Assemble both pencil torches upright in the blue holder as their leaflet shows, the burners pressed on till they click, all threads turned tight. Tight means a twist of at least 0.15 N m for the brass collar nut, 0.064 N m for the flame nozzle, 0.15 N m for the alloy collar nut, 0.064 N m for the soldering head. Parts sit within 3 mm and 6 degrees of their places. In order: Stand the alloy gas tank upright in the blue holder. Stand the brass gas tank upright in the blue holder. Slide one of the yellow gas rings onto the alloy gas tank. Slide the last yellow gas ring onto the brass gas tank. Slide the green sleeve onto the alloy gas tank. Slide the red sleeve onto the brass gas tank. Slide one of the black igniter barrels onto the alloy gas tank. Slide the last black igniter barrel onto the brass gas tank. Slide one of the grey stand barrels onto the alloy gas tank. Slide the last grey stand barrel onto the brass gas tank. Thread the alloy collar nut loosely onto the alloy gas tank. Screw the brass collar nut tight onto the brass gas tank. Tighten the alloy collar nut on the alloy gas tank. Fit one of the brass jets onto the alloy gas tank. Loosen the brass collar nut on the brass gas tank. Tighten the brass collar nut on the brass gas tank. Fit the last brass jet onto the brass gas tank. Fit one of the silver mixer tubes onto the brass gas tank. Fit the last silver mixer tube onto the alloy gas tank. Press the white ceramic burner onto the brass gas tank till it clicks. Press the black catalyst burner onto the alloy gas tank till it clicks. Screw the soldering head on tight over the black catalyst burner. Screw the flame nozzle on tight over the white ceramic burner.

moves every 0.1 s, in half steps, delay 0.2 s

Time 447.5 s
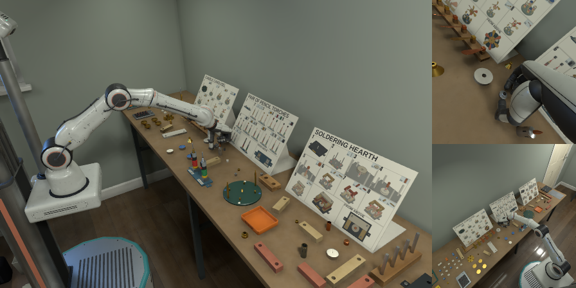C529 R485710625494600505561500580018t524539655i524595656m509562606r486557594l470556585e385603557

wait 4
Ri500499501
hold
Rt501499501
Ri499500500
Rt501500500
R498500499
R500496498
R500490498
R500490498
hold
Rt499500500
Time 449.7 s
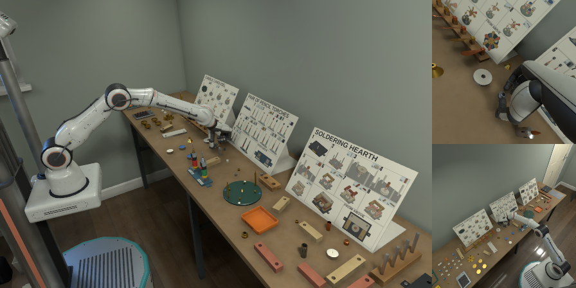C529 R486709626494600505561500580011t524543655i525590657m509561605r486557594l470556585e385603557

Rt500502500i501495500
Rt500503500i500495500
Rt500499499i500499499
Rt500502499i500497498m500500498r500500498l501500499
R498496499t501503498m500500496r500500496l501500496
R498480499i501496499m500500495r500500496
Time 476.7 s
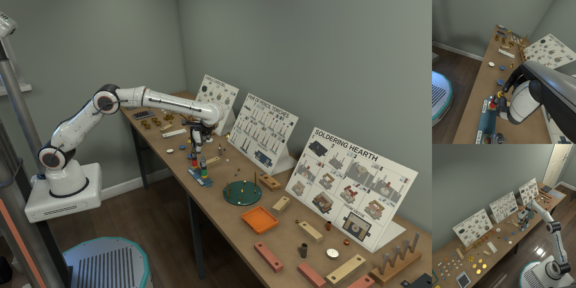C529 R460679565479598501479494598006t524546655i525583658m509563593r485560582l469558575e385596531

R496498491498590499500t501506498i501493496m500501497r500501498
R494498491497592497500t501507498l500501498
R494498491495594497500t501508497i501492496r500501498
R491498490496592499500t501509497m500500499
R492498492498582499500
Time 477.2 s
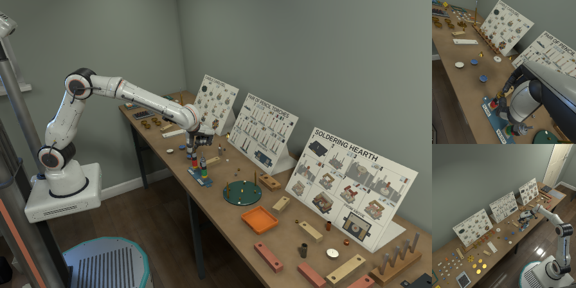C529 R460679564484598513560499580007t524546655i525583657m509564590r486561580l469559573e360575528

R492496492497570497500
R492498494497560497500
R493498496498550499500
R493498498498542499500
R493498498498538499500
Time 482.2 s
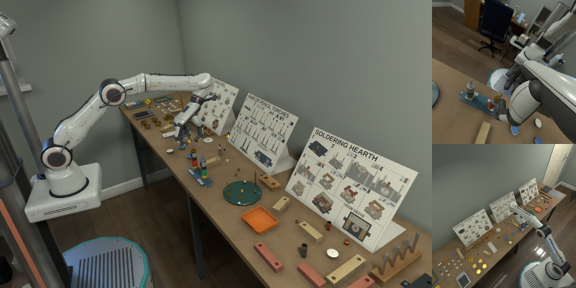C529 R457669565511598484416501446018t524539655i524594657m509562602r486558590l469556581e381597557

R498496499500496500500
Rr500499502
Rm500500501
Rl500500501
hold
R497498497
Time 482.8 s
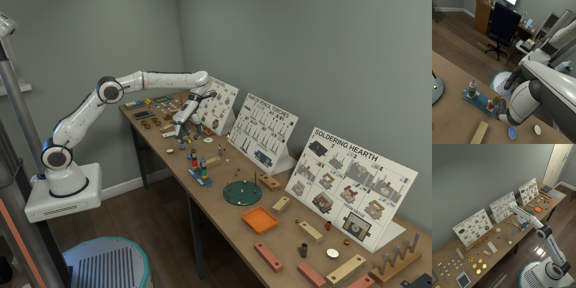C529 R457667565512598485420500440017t524539654i524594656m509562605r486557594l469555585e379595557

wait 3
Rt500498504i500502503m500500503
Rt500486515i498518517m499503523
Rt501471522i500537522m498529556
Rt499455517i505546515m499563566
Rt498461506i510533503m499574545
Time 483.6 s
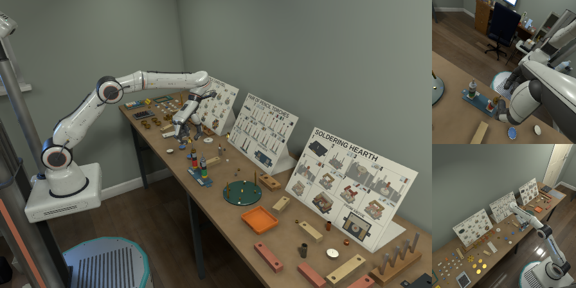C529 R457667565512598485420500440023t524536660i524599663m508561612r486557594l469556585e378594557

Rt497476499m501552516
Rt498490498i505505499m502530501
Rt499496499m502515500
Ri501501500
R498486499t500509501i500490501m500490500
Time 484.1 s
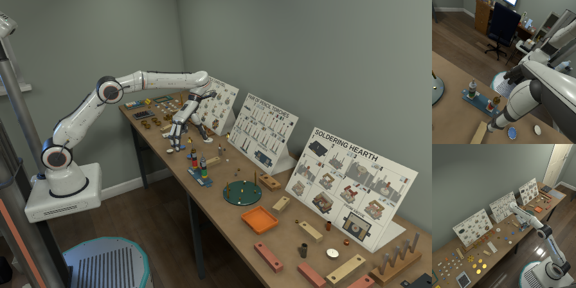C529 R457667565512598485420500440136t521485676i533648677m508644678r486557594l469556585e378594557

R497466497t500512501i500485501m500488500
R498458499500492500500t500512501i500487501m500489500
R500468498500480500500t500511500i501489500m500491500
R497484497500464502500t500512500i500489500m500488500
R497492495500450502500t500512500i500490500m500488500
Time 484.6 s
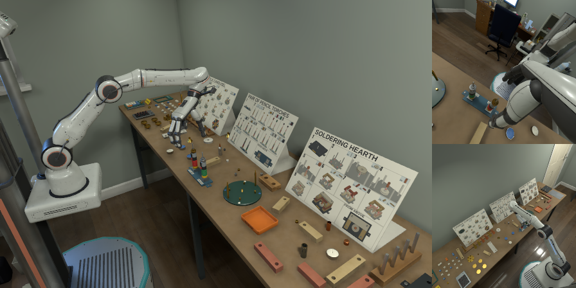C529 R457661565512598485422500438118t522496677i533634678m509637678r486557594l469556585e377593557

R497494497500442502500t500512500i500489500m500488500
R498494499500436502500t500511500i500489500m500488500
R497494497500430502500t500510500i500489500m500488500
R497492497500428502500t500509500i500488500m500488500
R499492496500428500500t500509500i500488500m500488500
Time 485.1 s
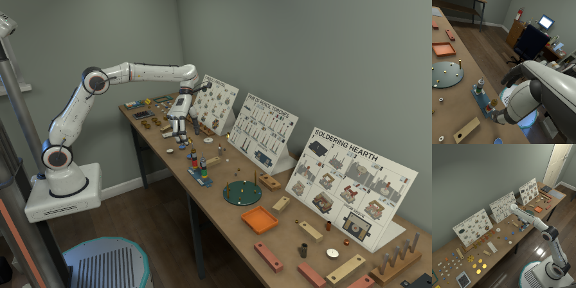C529 R457659564515599494465499406079t522516677i534616678m509617678r486557594l469556585e361579553

R499494496500428500500t500509500i500487500m500487500
R497494497500428502500t500510500i500487500m500487500
R499492496500430502500t500510500i500494500m500494500
R501492496500430500500t500510500i500495500m500495500
R499492496498428500500t500501499i500497499m500497499l501500499
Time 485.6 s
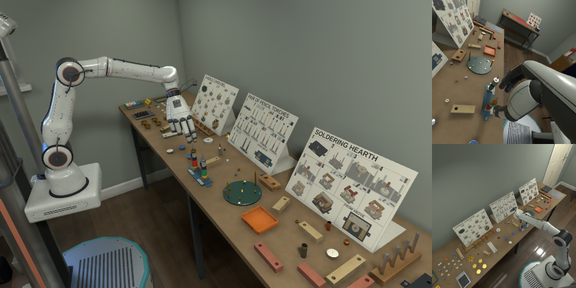C529 R457659564513599504527500404049t522528677i534598678m509599678r486557594l469556585e346570545

R499494496498428500500t500504499i500495499m500494499r500500497l501500498
R501494496500432498500t500503500i500500499m500499500r499500500l501500500
R501494496500438498500t500504500i500499500m500499500r500500499l501500500
R500494498500446498500t500500501i500502500m500502500r500500501l500500501
R500494498500454498500t500501500m501500500
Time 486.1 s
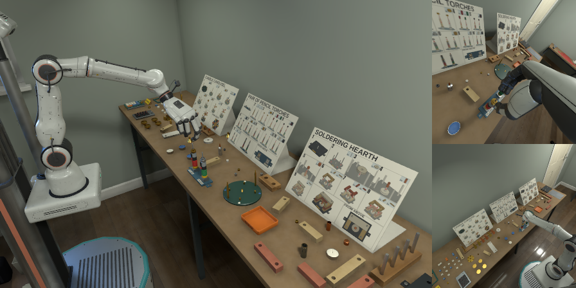C529 R457658564505599509585500447033t522538676i534592677m509592678r486557593l470555584e330564535

R500494498500460498500m500501500r500500501
R499496496500464500500
R501496496500466500500
R501496498502468500500
R501496498502470500500
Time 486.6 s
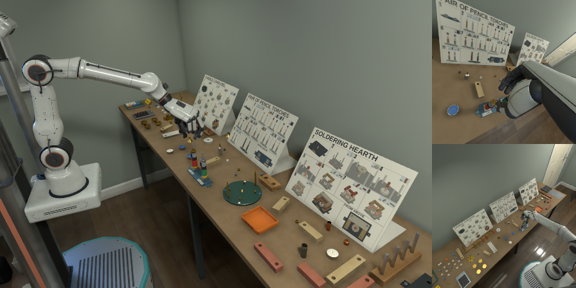C529 R457657564501600509598500482033t522539676i534593677m509593678r486557594l470555584e327564533

R500498498500472500500
R500498498500472498500
R500498498500472498500
R500498498500470500500
R500498498500470500500
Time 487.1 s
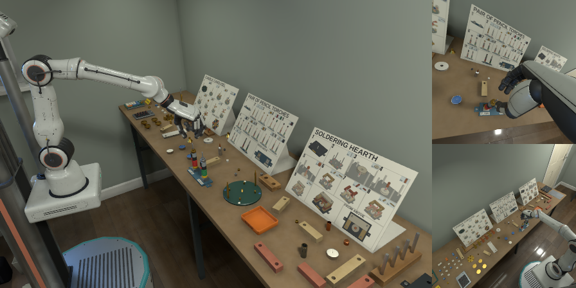C529 R457657564499600508599500514033t522539676i534593677m509593678r486557594l470555585e328564532

R500496500500470500500
R500496500500466500500
R500498498500464500500
R501496498500462500500
R500498498500460500500
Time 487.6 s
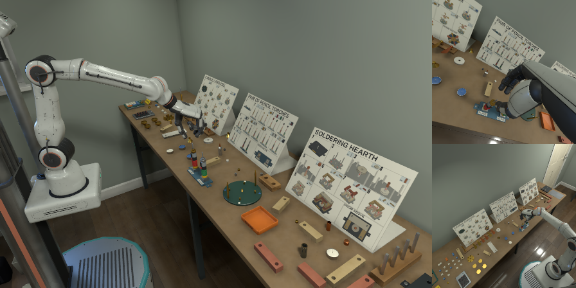C529 R457656564497600506590500544033t522539676i534593677m509593678r486557594l470555585e333565531

R500498498500456500500
R498498500500452500500
R500496500500448500500
R500498498500444500500
R500498498500442500500
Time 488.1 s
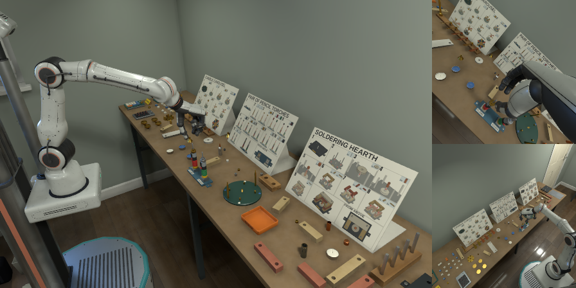C529 R458655564496600503563500577033t522539676i534593677m509593678r486557594l470555585e344568530

R498498499498440500500
R498498499498436500500
R498498500500434500500
R498498499500436500500
R498498499498438500500
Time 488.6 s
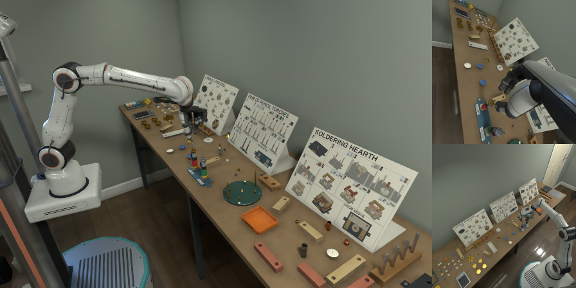C529 R458655564498600500510500599033t522539676i534593677m509593678r486557594l470555585e360575530

R498498499499440502500
R498498499499442502500
R498502500499448502500
R498506500499456502500
R498522499499470502500
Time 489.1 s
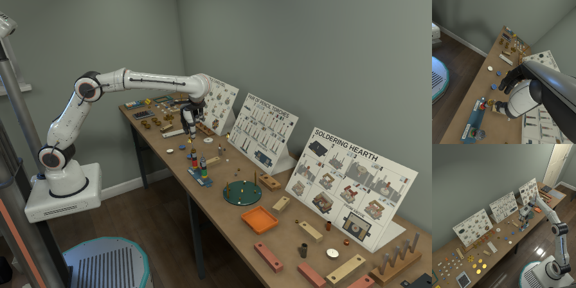C529 R458654564501600501454500589033t522539676i534593677m509593678r486557594l470555585e375585532

R498546499497484503500
R498562499
R498568499
R498558499500500500500
R498548499
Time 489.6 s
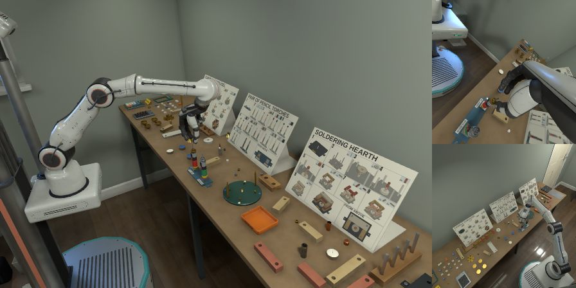C529 R458663564500600500437500578033t522539676i534593677m509593678r486557594l470556585e380590534

R498530499
R498512499
hold
hold
hold
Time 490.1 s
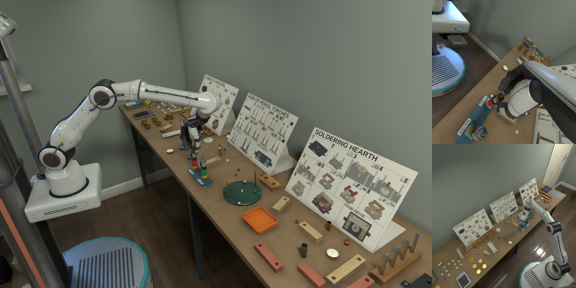C529 R458675564500600500437500578033t522539676i534593677m509593678r486557594l470556585e381592534

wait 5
R498498500
hold
hold
hold
Rt499505500i500497500m500496500
hold
Rm500495500
Rt500504500i500497500m500495500
Rt500504500i500497500
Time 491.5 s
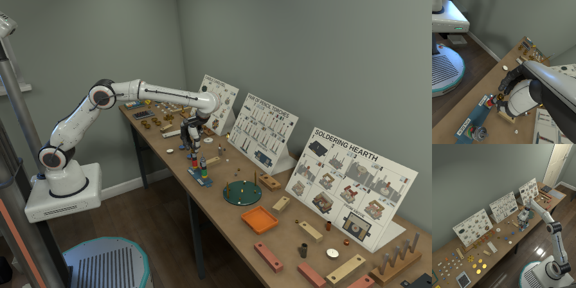C529 R458674564500600500437500578026t521543676i534591678m509590678r486557594l470555585e381592534

Rt500504500i500497500m500495500
Rt500504500i500497500m500495500
Rt500499500i500497500
Ri500497501m500501500
Ri500496501
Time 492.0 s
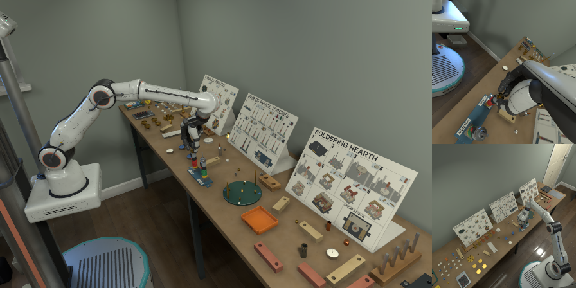C529 R458674564500600500437500578017t521547677i534587678m509584678r486557594l470555585e381592534

Ri500496500
Ri500493500
Rt500503499i500498499m500498499
Rt501508498i499498499m500497499r500501497l501500498
R500498500500510500500t501509498m500497499r500500496l501501496
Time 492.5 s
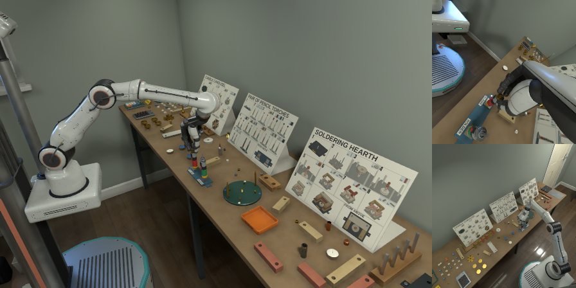C529 R458674564500600500437500578017t521545677i534581679m509585678r486557594l470556585e381592534

R500498500500528500500t501507499i499497499r500500496
R498498499500550500500t501505499m500498499r500500496l501501496
R498500499501574498500r500500496l500501497
R498500499501588498500r500500496l500501497
R498498499501594498500r500501496l500501497
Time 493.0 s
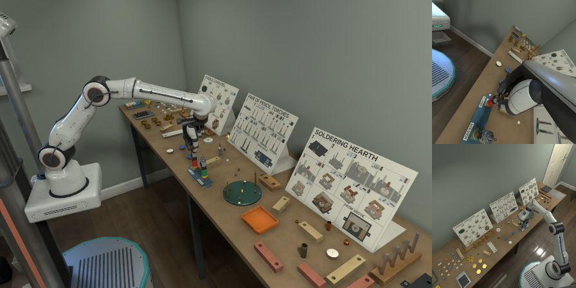C529 R458674564499600499470501595013t520548676i534582678m509583677r486557588l470557579e374584531

R498498499503596495500
R497498497502594493500r499502498
R497498497501584496500t502504499
R496498499501572496500
R496500499499562496500
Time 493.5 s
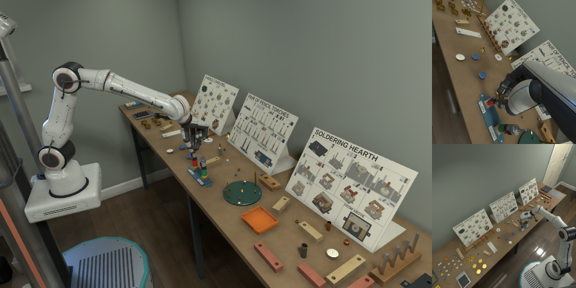C529 R458674564498600500547501588013t521549676i534582678m509583677r486559584l470558576e355572530

R496500499499558496500
R498500499499550496500
R498500499499542496500
R498500499498540499500
R498500499498538499500
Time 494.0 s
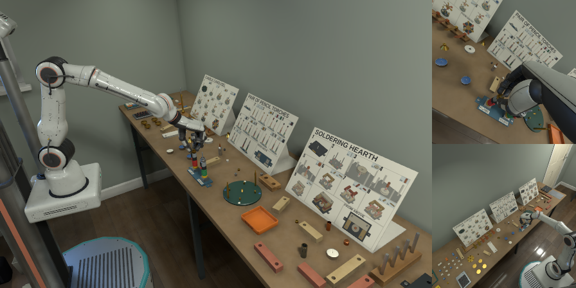C529 R458674564499600501586500550011t521549676i533581678m509583677r486559584l469558576e340566532

R498500499500534498500m500497499
R496500499500532498500
R498500499498532500500
R498500500498532500500
R498502500498532500500
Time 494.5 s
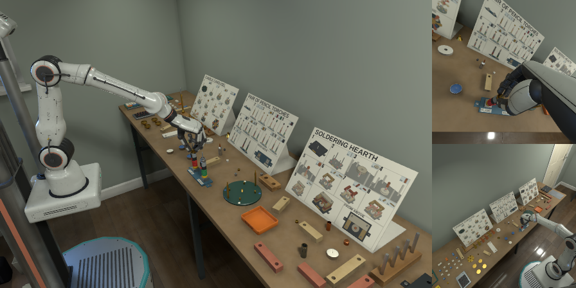C529 R458674563500600501599500515011t521550676i533580678m509582677r486559584l469558576e334565534

R498502499498534500500
R497502497498542500500
R498502499498548500500
R498502499498550500500
R498502499498562500500
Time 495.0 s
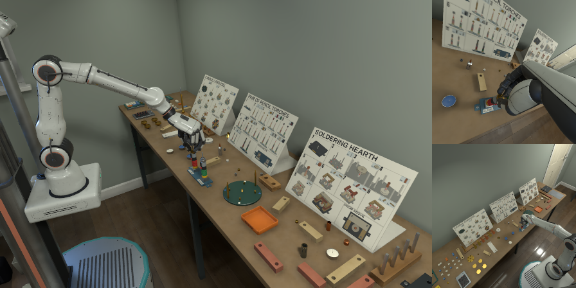C529 R458674563500600501598500478010t521550676i533580678m509582677r486559584l469558576e335565536

R496502499499580502500
R498502499499594502500
R498504499499598502500
R496504499499596502500t500504499i500498499
R496504501499598504500t500505499r500501499l500500499
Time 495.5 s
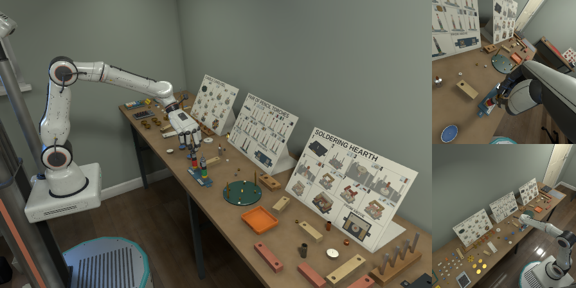C529 R458674563501600501563500422009t522550676i533580677m509581677r486559584l469558576e344568542

R498504500499596506500t501506499i500498500r500501497l500501498
R498506500499596506500m500498499l500501497
R498506500501594504500i499498500m500497499r500501497
R498506500503592503500t502505499i499497499m500496499
R498506500503574503500r500501498
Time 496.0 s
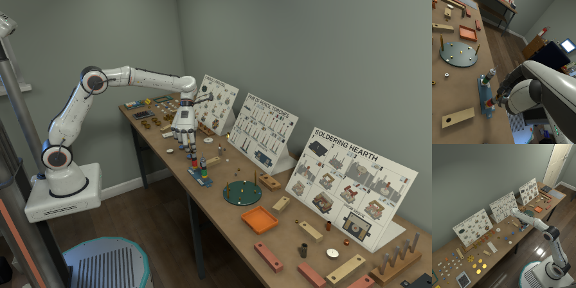C529 R458674563502600499475500403007t521552676i534579678m509582677r486560581l469559574e366582554

R498506500503552503500
R498506500503530503500
hold
R496506501502502501500
hold
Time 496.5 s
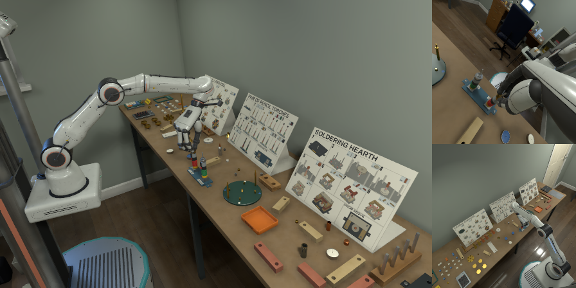C529 R458674563501600499430500428007t520551676i533578677m509581677r486561579l469559573e381596554

Rt503506498l501500499
hold
hold
hold
R498500499500482502500t501503500i500499500m500499500
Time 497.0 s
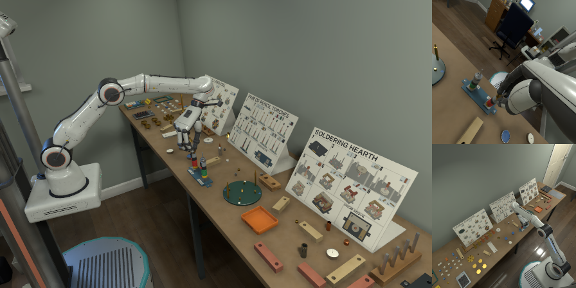C529 R458674563501600499430500428007t521551676i533578677m509580677r486560579l469559572e381596554

R498498499500460502500t499500500i500500501m500501500
R496498501500436502500t500499500i500501500
R496498499500416500500t499498500i500501500m500502500
R496496499500406500500t500498500i500502499m500503500
R496496499500406498500t500497500i500503500m500503500
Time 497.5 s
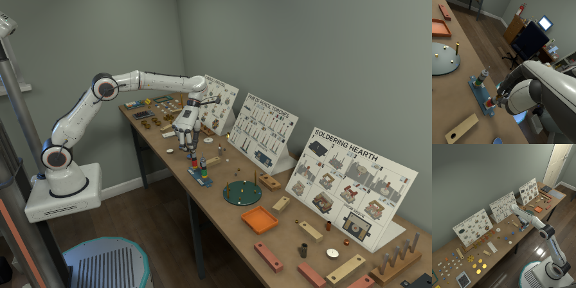C529 R458674563500600500469500405010t521550676i533579678m509582677r486560579l469559572e371586554

R496496501500404498500t500494500i500508500m500506500r500500504l501497503
R496496499500404498500t500493500i500508500r500498505l501497508
R496496499500402498500m500504500r500497510l500498506
R498496499501404498500t500499501i500503501m500502501r500499506l500499504
R498494500501404498500r500500505l500500502
